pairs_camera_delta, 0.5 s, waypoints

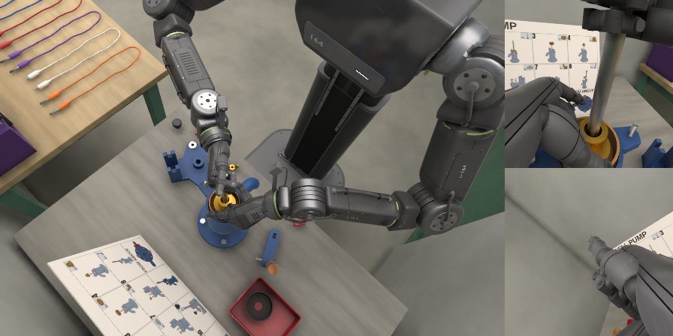R -7 43 621, 81 55 -17, -57 73 -37, 0, tips 46 84 66, 19 38 46, 4 38 44, -11 36 40, -24 32 47. L -65 74 766, -60 -24 76, 68 -65 33, 61, tips 13 11 103, 12 -89 104, 5 -36 62, -8 -34 56, -18 -33 50. Base. Camera 962, 9 -38 -92

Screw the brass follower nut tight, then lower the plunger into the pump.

R: position x=+0 y=-1 z=+0 rotation rx=+1.3 ry=-0.5 rz=+0.7 thumb thumb_x=+0 thumb_y=+0 thumb_z=+0 index index_x=+0 index_y=+4 index_z=+1 middle middle_x=+0 middle_y=+4 middle_z=+0 ring ring_x=+0 ring_y=+2 ring_z=-2 little little_x=+0 little_y=+0 little_z=+0 | L: position x=-20 y=+30 z=-14 rotation rx=+0.0 ry=+0.0 rz=+0.0 grip=-1 thumb thumb_x=+0 thumb_y=+0 thumb_z=+0 index index_x=+0 index_y=+0 index_z=+0 middle middle_x=+0 middle_y=+0 middle_z=+0 little little_x=+0 little_y=+0 little_z=+0 | base forward=+0 left=+0 turn_left=+0.0
